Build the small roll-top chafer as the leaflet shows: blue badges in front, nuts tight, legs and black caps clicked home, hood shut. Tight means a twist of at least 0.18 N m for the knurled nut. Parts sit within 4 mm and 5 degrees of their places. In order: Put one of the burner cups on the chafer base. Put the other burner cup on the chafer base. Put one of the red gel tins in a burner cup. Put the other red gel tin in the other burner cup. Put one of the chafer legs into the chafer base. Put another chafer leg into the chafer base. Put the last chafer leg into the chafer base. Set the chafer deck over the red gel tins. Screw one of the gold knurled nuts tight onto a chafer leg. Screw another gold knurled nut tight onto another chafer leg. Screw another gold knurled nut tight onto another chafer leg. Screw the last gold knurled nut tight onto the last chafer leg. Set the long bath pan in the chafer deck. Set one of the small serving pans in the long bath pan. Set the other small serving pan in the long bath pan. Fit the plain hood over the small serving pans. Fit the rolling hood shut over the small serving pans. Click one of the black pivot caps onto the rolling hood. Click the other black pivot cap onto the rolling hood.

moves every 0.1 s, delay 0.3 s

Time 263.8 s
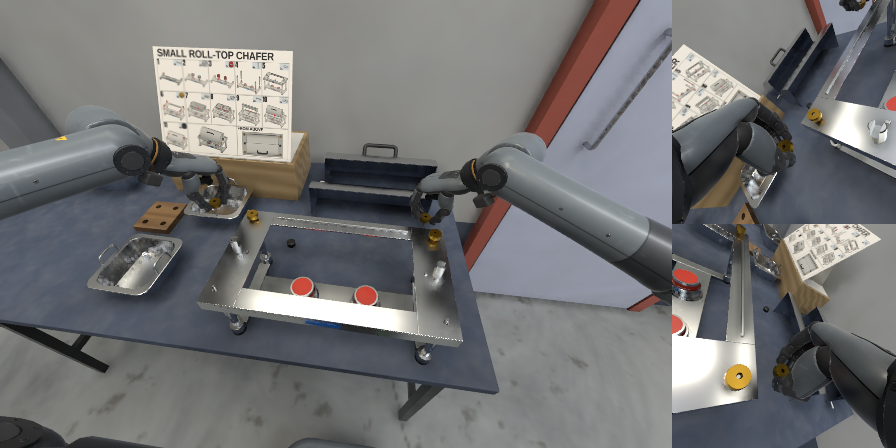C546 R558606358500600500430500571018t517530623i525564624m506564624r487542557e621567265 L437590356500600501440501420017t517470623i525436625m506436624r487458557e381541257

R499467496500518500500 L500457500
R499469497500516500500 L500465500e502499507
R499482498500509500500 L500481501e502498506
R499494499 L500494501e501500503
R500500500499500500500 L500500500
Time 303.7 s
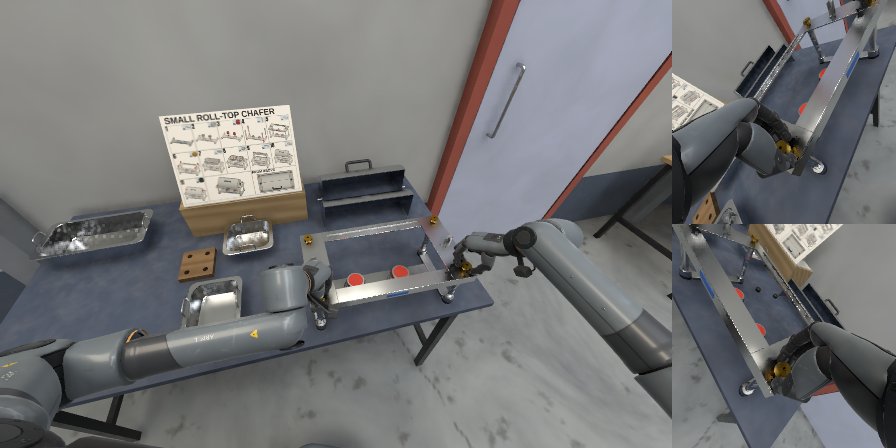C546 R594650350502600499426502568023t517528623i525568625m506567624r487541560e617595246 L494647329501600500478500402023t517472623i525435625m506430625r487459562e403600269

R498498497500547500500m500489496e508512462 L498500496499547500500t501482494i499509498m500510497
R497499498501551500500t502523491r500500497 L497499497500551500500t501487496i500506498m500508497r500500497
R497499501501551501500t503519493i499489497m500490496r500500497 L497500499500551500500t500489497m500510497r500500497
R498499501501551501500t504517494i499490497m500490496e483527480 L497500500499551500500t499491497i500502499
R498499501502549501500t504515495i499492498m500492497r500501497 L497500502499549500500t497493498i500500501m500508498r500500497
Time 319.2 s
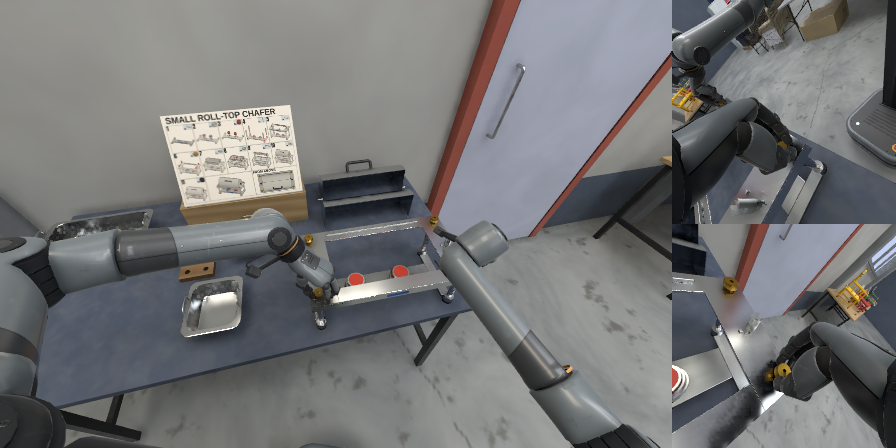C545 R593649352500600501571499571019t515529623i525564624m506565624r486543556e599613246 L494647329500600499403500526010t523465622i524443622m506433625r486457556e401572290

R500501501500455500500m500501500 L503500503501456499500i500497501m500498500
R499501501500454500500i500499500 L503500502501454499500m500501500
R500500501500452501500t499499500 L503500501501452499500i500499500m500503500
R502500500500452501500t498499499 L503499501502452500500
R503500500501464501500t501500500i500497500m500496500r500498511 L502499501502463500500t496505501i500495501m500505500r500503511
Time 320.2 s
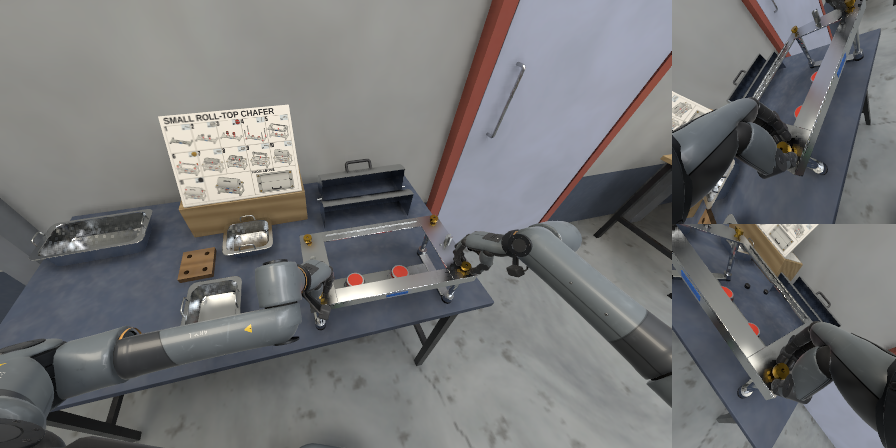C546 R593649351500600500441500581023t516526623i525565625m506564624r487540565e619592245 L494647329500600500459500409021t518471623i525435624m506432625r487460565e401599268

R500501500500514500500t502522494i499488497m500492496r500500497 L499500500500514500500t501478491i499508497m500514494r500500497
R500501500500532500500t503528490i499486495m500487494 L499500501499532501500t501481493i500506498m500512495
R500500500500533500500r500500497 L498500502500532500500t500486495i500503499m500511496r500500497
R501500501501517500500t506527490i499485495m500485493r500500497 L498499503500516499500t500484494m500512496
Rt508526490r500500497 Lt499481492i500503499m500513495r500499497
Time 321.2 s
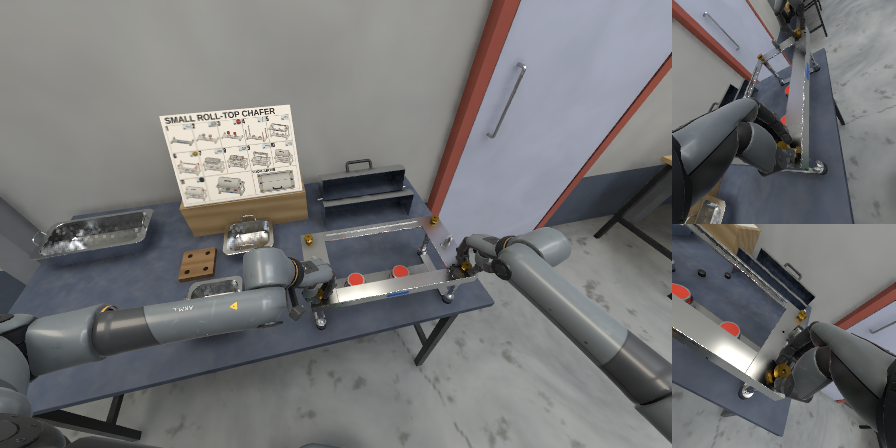C546 R593649351500600500478500598016t513530623i525562624m506562624r487541560e618597240 L494647329500600500426500432010t520465622i524443622m506434624r487459557e396589273

R501501501500519500500t510527490r500501499 L498501503500531501500
R500501501500522500500 L496501504500543501500
R499501501500513500500i499485495m500489495r500501499 L495501506500544500500t497477490i500504498r500499500
L496501507500541500500
R498501501 L498500507500527500500
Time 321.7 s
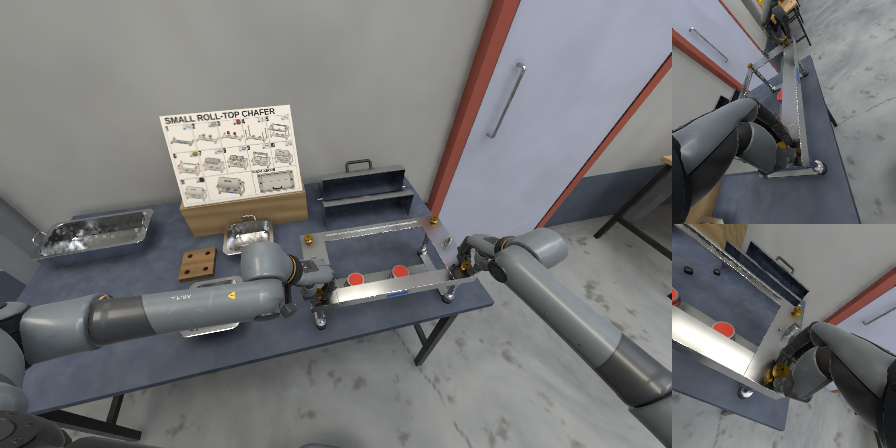C545 R594649351500600501491499600015t514530623i525563624m506560623r487542557e616600240 L494647329500600500413500450009t520465622i524444622m506434624r486458556e395583277

L499500507500510500500t500477490i500506498m500513495
L500500506500502500500
hold
Rt508523492i499486495m500491496 L500500506500501500500
Rt504510498i499494499m500496499 L500501506500511500500
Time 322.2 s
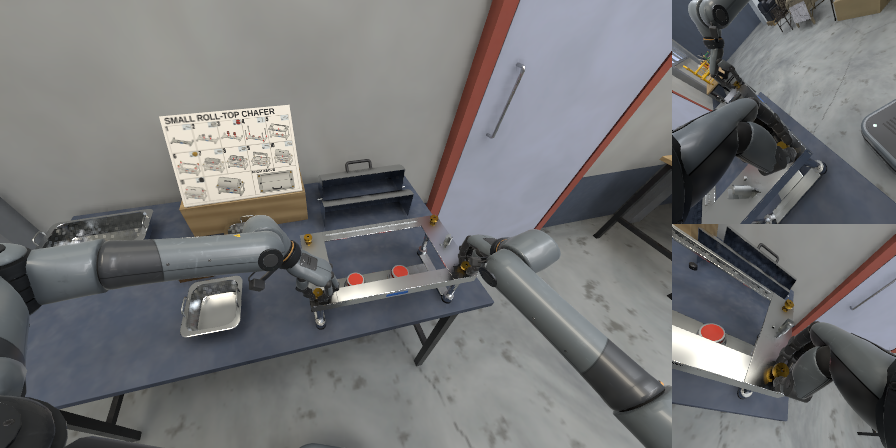C545 R593649351500600501502499600015t515530623i525563625m506560623r486543556e614602240 L493647329500600500400500506009t520464622i524444622m506434624r486457556e398571288

R498501502499499500500t500499500i500501500m500501500 L500501506500522500500
R498501502499486500500t500499500i500501500 L501500506500519500500
R499501501499468500500t500499500i500502500m500501500
R499500500500459500500t501499500i500502500m500502500
R501500500500459500500t503503500i500498499m500499500r500498507e511478516
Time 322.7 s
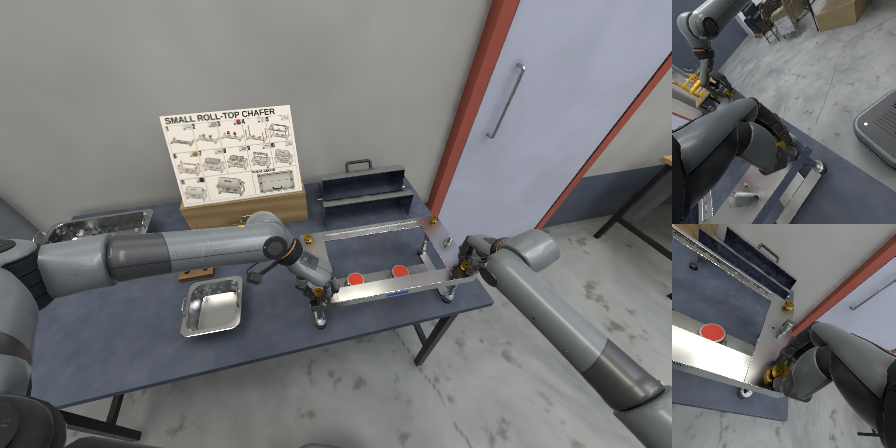C545 R593649352501600500498500600018t514528623i525565625m506562624r486543556e616600240 L493647329500600500404500526008t522464622i524443622m506434624r486457556e402572291

R501500501500473501500t503514497i499492498m500494498r500498509 Lt497479491m500514495
R500501502500490501500t504524492i499487496m500488495r500499505
R500501501500499501500t503529489i499485495m500486494r500501498 L502500505
R500501501500502501500r500500497
R499501501499503500500r500500497
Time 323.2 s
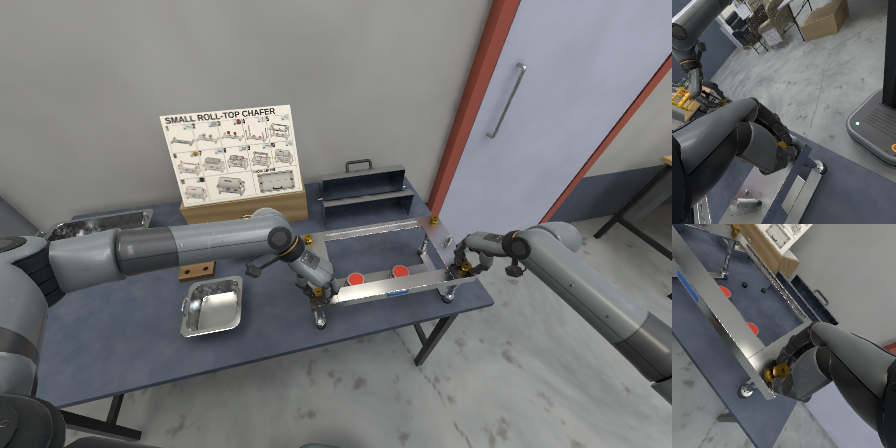C545 R594649351500600500443500582019t516529623i525565624m506563624r487541562e621591245 L493647329500600499404500530008t522464622i524443622m506434624r486457556e402572291

R499501501499504500500r500500497
R500501501500518500500
R500501501500534500500
R500501502500530500500r500501498
R501501502500514500500
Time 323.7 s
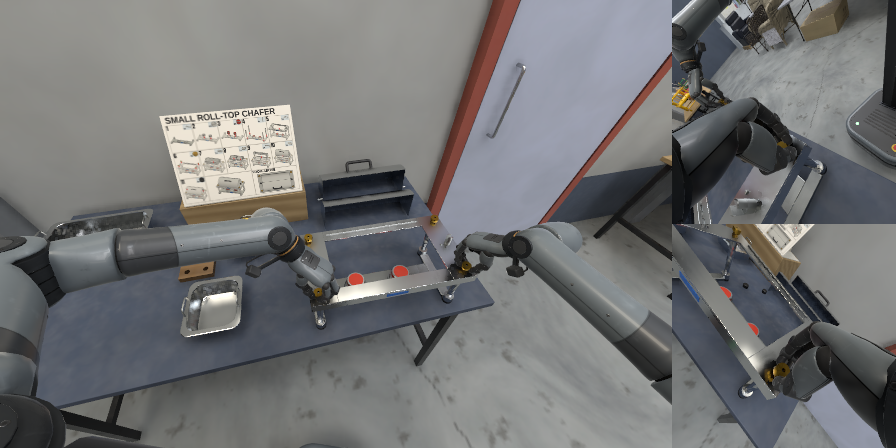C545 R594649351500600500448500585016t516530623i525564624m506562624r487541559e621592243 L493647329500600499404500530008t522464622i524443622m506435624r486457556e402572291

R502501502500504500500t510527490i499488496m500485493r500501499
hold
L501501502500500500500t496479491
hold
hold
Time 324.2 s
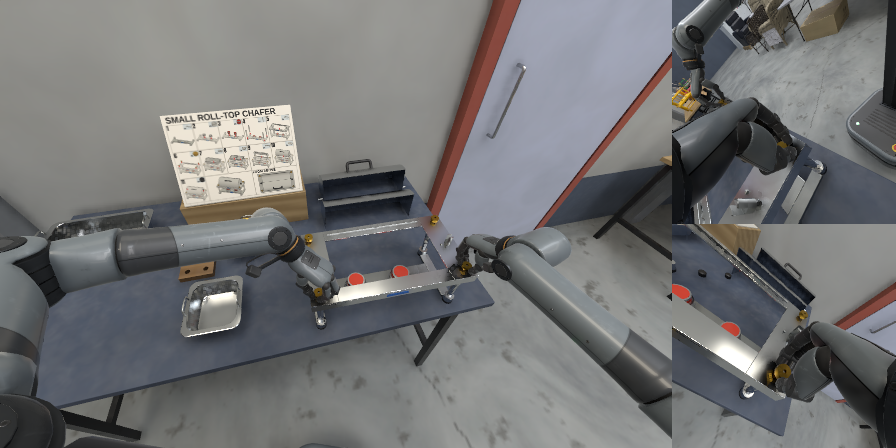C545 R593649351500600500478500598015t511531622i525562624m506563624r487542557e619596241 L493647329500600499404500530008t522464622i524443622m506434624r486457556e403572291

Rt511528489
hold
L501500501
hold
hold
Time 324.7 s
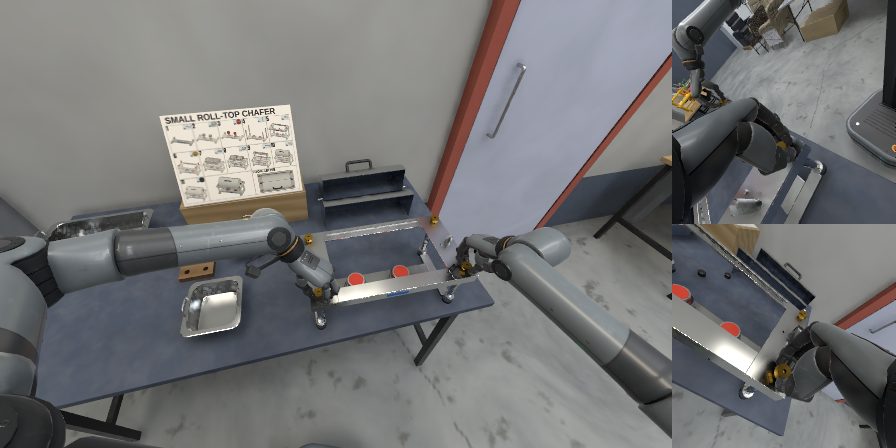C545 R593649351500600500478500598015t512530623i525562624m506563624r486542557e619596241 L493647329500600499405501530008t520464622i524444622m506434624r486457556e402572291

hold
Rt511528489 L501500501
hold
hold
hold
R501501501500518500500 L502501504t499485495i500503499m500511496
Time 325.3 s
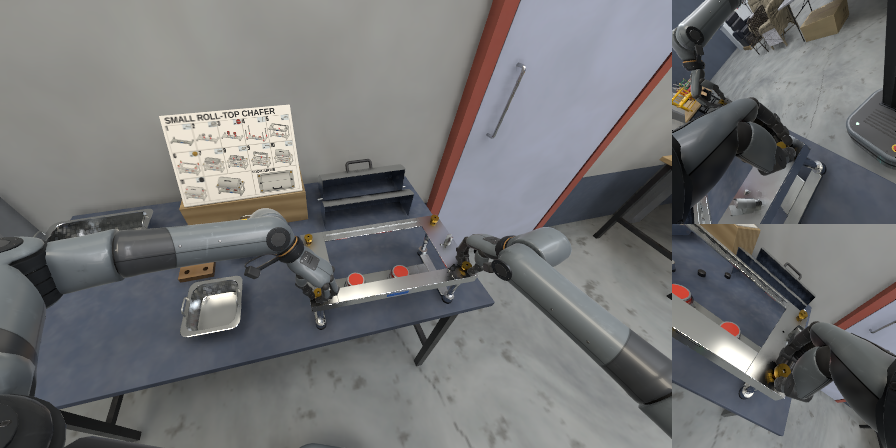C546 R593649351500600500478500598016t513530623i525562624m506563624r486542557e619596240 L493647328500600499404501530008t519464622i524445622m506434625r486457556e402572291

R501501502500533500500 L504501506501497500500t500496499i500501500m500503499
R501501502500525500500 L503500506501481501500t500501500i500499500m500499500
R501501502500510500500 L503500505501464501500i500499500m500498500e484502482
L503501504501458499500t499501500i500498500m500498500e483513475
L503500504501457499500t499502500i500498500m500498500e487522473
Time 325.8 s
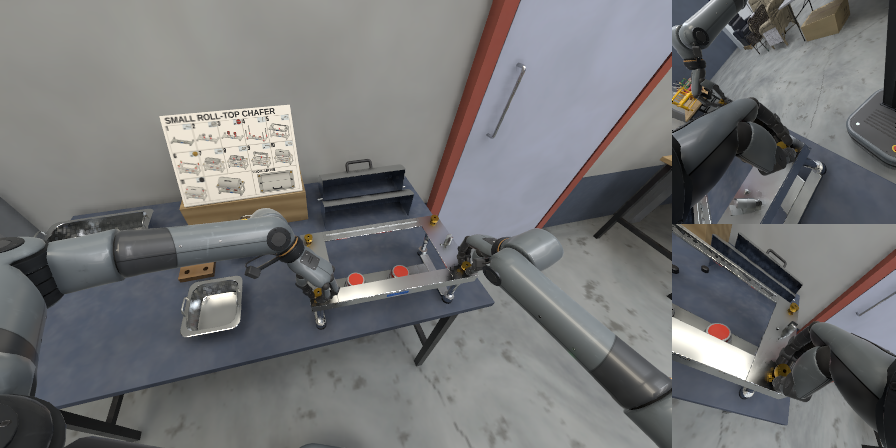C545 R593649351500600500506500600016t515530623i525562624m506563624r486542557e614602240 L493647329500600500403500524010t520466623i524444622m506433625r486457556e401571290

L503499503501456499500t499503499i500496500m500497500e493532472
L503500503501454499500t498502499m500498500
L503500502501453500500t498501499i500498500m500501500
L503499502502452500500t498502501i501494502m500501500r500501502
L502500501502465500500t498505502i501493502m500506500r500503510
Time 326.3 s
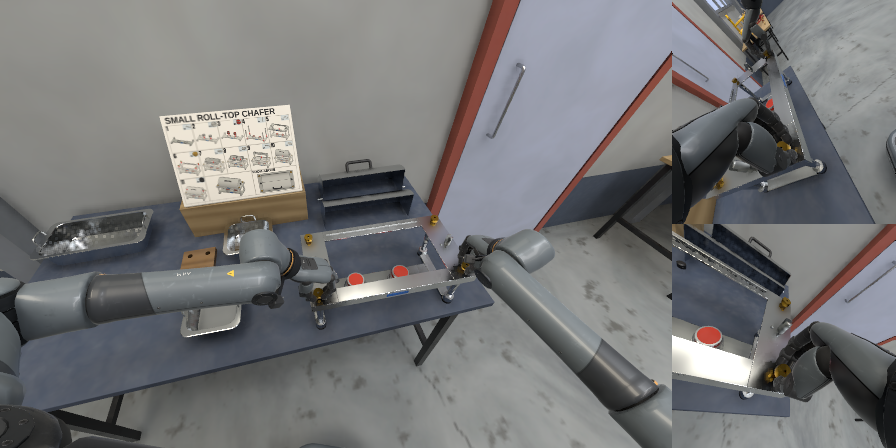C545 R593649351500600500509500600016t515530623i525562624m506563624r486542557e614602240 L494647329500600499415499447017t520469622i525440622m506429625r486457556e396585275

Lm500511500
Lt500495499i500501500m500503498
L501502500500502500500t501482495i499509498m500507496r500500499
L500502499499503500500t503473490i499514496m500511494r500500497
L500500500499503500500t503475491m500512495
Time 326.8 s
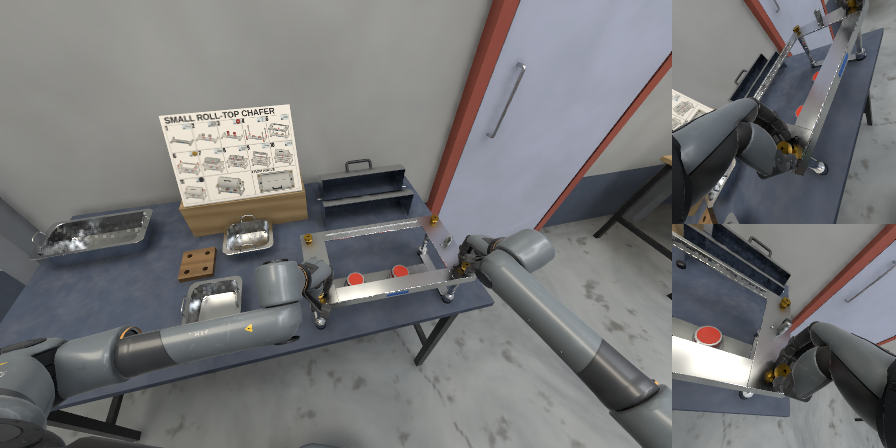C546 R593649351500600500510500600016t515530623i525562624m506563624r486542557e614602240 L494646330500600501459501409024t517474623i525432624m506434626r487460565e402599269

L500500501500515501500t502477491i499509497m500515494r500500497
L499501500500533501500t501481493i499507498m500513495r500500497
L499500501500532500500t500484495i500504499m500511496
L499500502500515499500t500482493i500506498m500513495r500500497
Lt501478492i499508498m500514495
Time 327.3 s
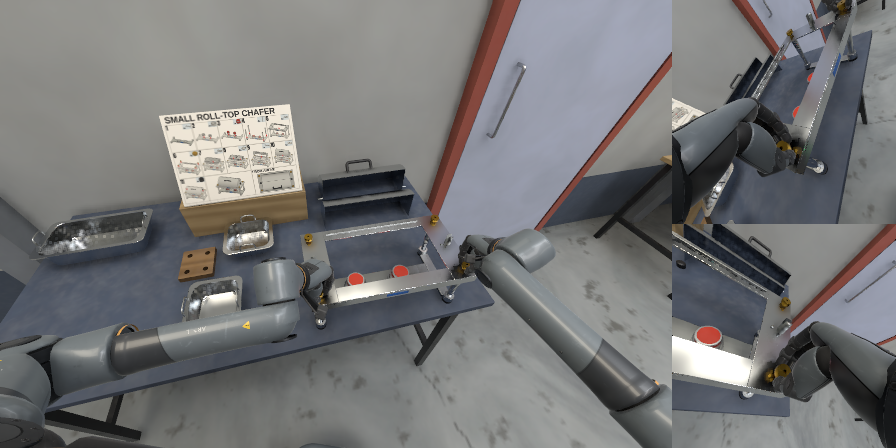C545 R593649351500600500510500600016t515530623i525562624m506563624r486542557e614602240 L494647330499600500443500418013t518466622i525440623m506433624r487460562e398592271

Lt501477491r500499498
Li499508497r500499498
L500501502499513501500m500514494
L498502502499533501500r500499499
L497502503499543500500
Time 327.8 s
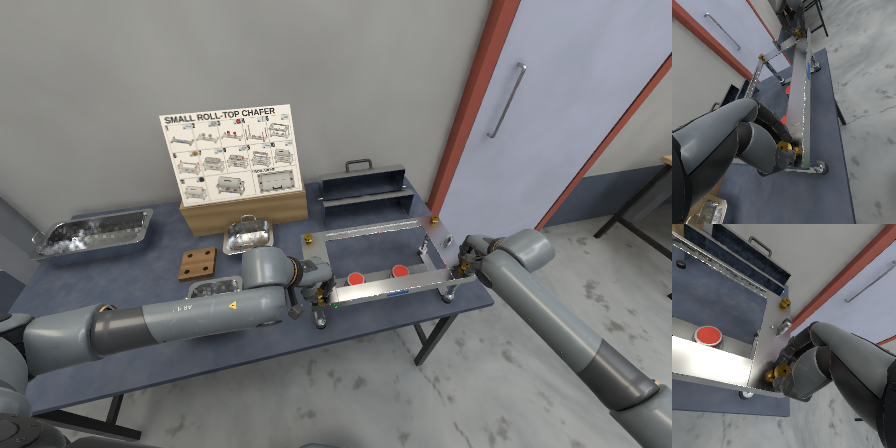C545 R593649351500600500510500600016t515530623i525562624m506563624r486542557e614602240 L494647330500600501427501432013t518467622i525440623m506434624r487459558e396588273

Ri499490497 L496502504499543500500
L497501505500540500500
L499501504500526500500
L500501504500510500500t499477491r500499500
hold
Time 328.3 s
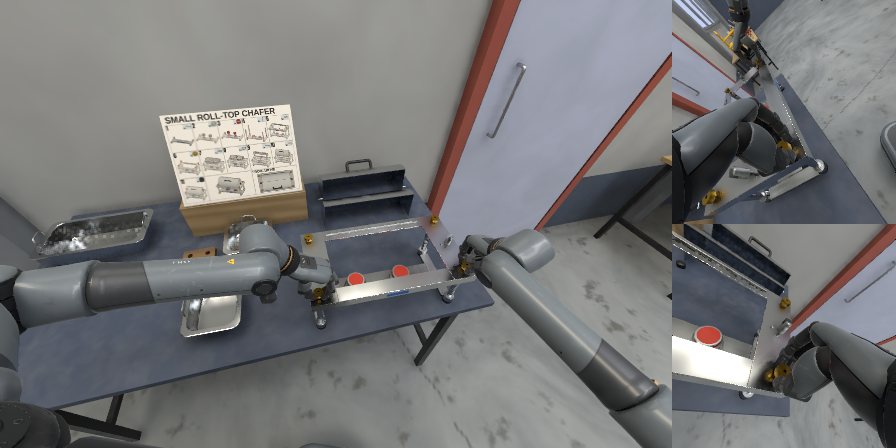C545 R593649351500600500510500600016t515530623i525562624m506563624r486542557e614603240 L493647329500600500400500490013t519467622i525440623m506434624r487458557e398571286

hold
L500501504500513501500
L500501503500524500500
L501501503499518500500t498478491
hold
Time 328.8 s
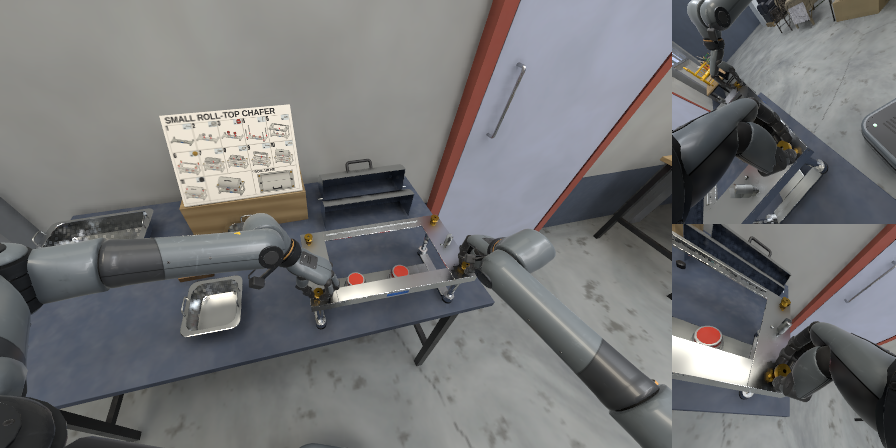C545 R593649351500600500510500600016t515530623i525562624m506563624r486542557e614602240 L493647329500600501400500509013t519466622i525440623m506434624r486457557e400571289

hold
L501500501
hold
hold
hold
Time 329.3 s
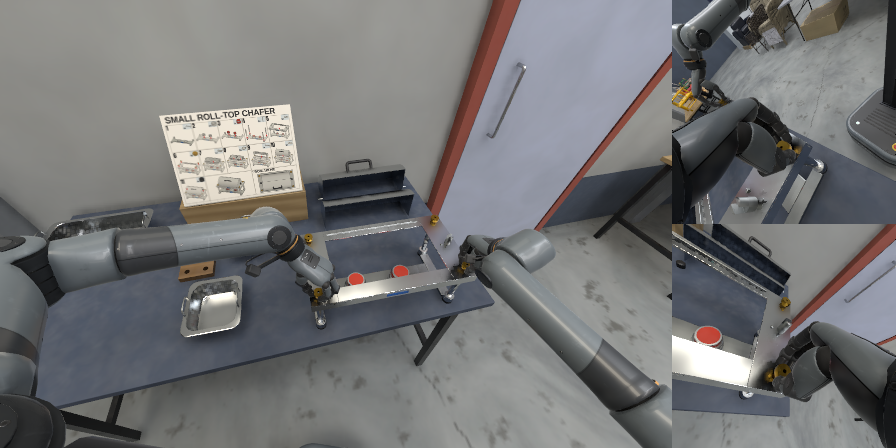C545 R593649351500600500510500600016t516530623i525562624m506563624r486542557e614602240 L493647329500600500404500530013t518466622i525440623m506434624r486457557e402572291

L501500501
hold
hold
hold
Lt498479492m500513495
L501501502t499490497i500504499m500507498
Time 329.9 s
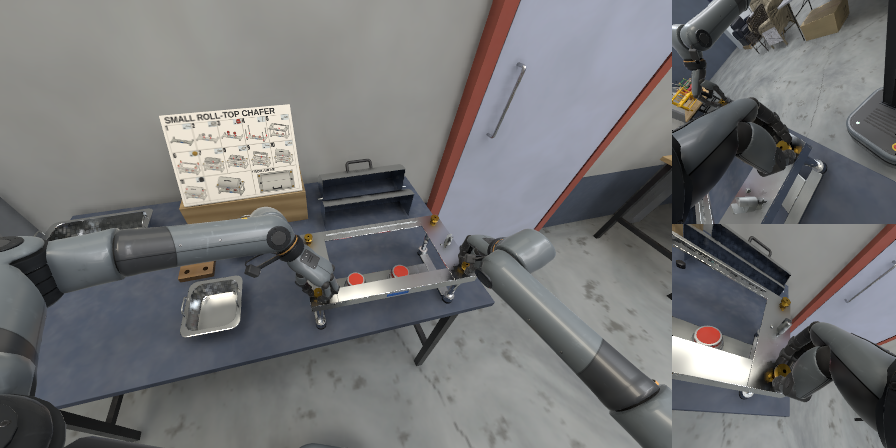C546 R593649351500600500510500600016t516530623i525562624m506563624r486542557e614602240 L493647329500600500404500529013t518466622i525440623m506433624r486457557e402572291

L502501503t501500500i500499500m500501500
L503501503t500501500m500499500
Lt500501500i500498500m500498500
Lt499501500i500498500m500498500
Lm500498500
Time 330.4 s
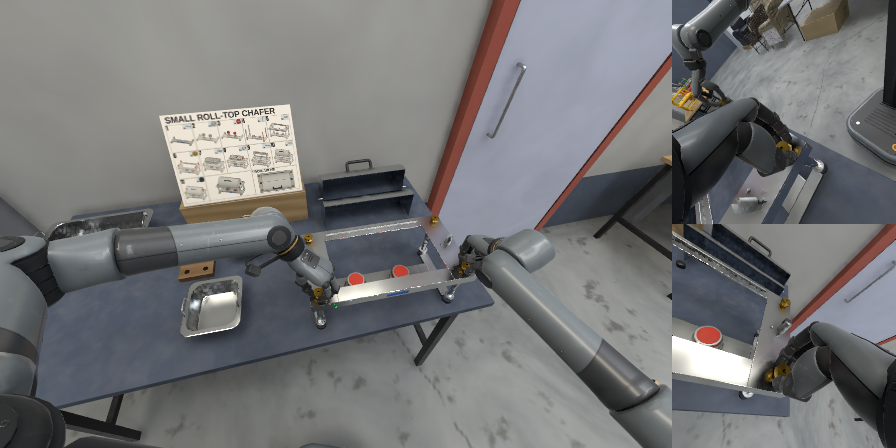C545 R593649351500600500510500600016t516530623i525562624m506563624r486542557e614602240 L493647329500600500404500529016t518468623i525439623m506433624r486457557e402572291

L501501502501489500500t499500499i500499500m500500499
L501500501501471500500m500502500
L501500499500460500500e482505478
L502499499500458499500t500498499e484520472
L503499499501457499500
L504500499501455499500
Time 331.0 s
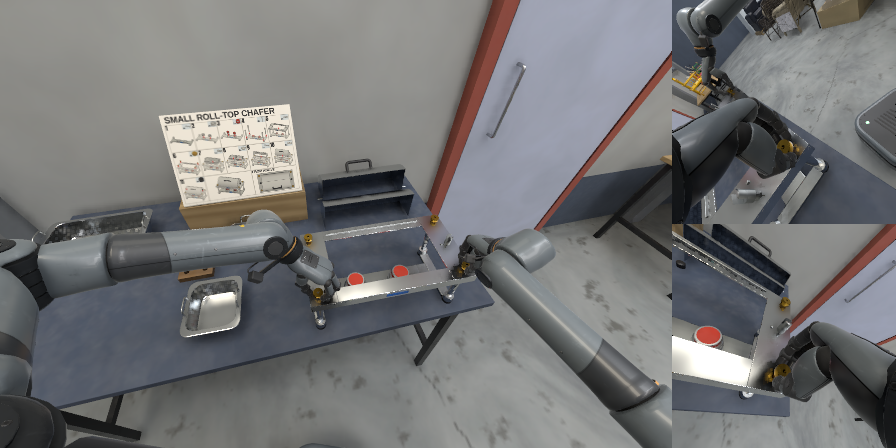C546 R593649351500600500510500600016t516530623i525562624m506562624r486542557e614602240 L493647330499600500400499501021t517471622i525436623m506432624r486457557e398572286

L504500500501453499500i500502499m500502499
L503500500501452500500t500498500i500501500
L502501501501458500500t499505502i500499502m500501500r500503510
Rt506529489 L501501500501476500500m500500501
L500502500i500501501
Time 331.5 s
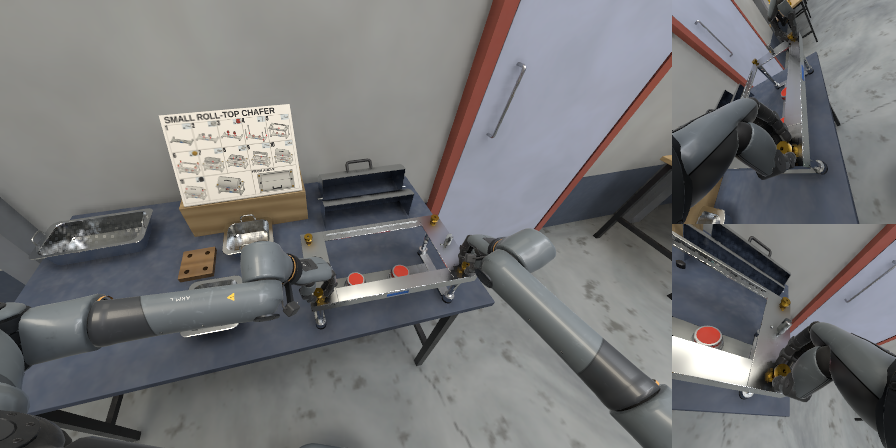C546 R593649351500600500510500600016t516530623i525562624m506562624r486542557e614602240 L494646329500600500427500431019t517470622i525437623m506432624r486457557e396588273

L499502500500501501500i500505500
L500501501500503501500t501491498i500503499m500505498r500499500
L500501501500503501500t502480494i499508497m500510496r500500498
L500501500499509500500t503471490i499512495m500514494r500500497
L499501500499526500500i499512495m500514494r500500497
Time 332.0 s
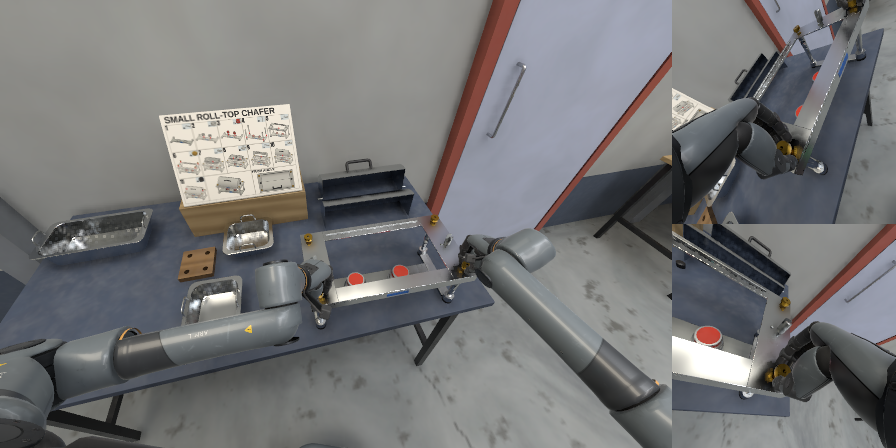C546 R593649351500600500510500600016t516530623i525562624m506562624r486542557e614602240 L494647330501600501459501409024t516475624i525437625m506431625r487460567e402599269

L498500501500535500500m500515494r500500497
L498500501500522500500t502477491i499510497r500500497
Lr500500497
Lr500500497
hold
